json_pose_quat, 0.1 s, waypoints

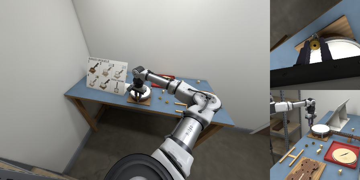R 746 29 89, -1 -1 -100, 48 88 -1, 23. Base. Camera 254 7 599, 75 7 -66, 9 -100 0
{"arm": {"position": [0.746, 0.029, 0.089], "rotation": [0.003, -0.248, -0.969, 0.004], "gripper": 0.023}, "base": [0.000, 0.000, 0.000]}

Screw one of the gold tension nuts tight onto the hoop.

{"arm": {"position": [0.745, 0.030, 0.089], "rotation": [0.003, -0.505, -0.863, 0.007], "gripper": 0.000}}
